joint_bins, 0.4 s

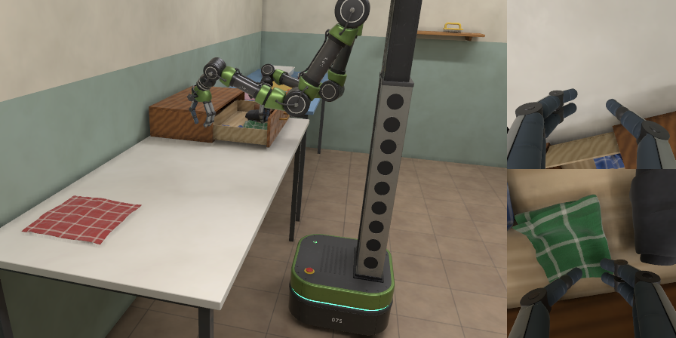R joints 15 4 100 40 -107 91, 483 -260 65, 0 -3 -100, -8 -100 3, 26, tips 0 -22 145, 12 21 146, -12 21 147. L joints 3 21 93 16 -77 157, 645 220 161, 0 0 -100, 93 -37 1, 41, tips 0 30 146, 12 -29 147, -12 -29 147. Torso joints 674. Base. Camera 46 1853 642, 21 -91 -37, -97 -23 3

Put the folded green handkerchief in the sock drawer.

123 147 106 127 136 123 53 128 128 128 128 128 128 128 128 128 128 128 128 128 128 128 83 128 128 128 128 128 128 128 128 128 128 128 128 128
